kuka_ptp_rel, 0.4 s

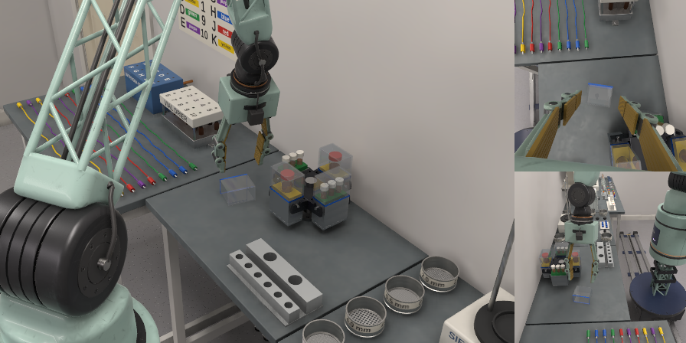R joints -33 41 119 52 14 86, 606 454 128, 6 26 -96, 98 -22 0, 89. Torso joints 156. Camera -90 -620 913, 48 69 -54, 82 -57 1

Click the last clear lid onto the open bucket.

PTP_REL {A1 -0.55, A2 3.18, A3 -0.04, A4 10.62, A5 -1.95, A6 -10.30}
GRIP(89.6)
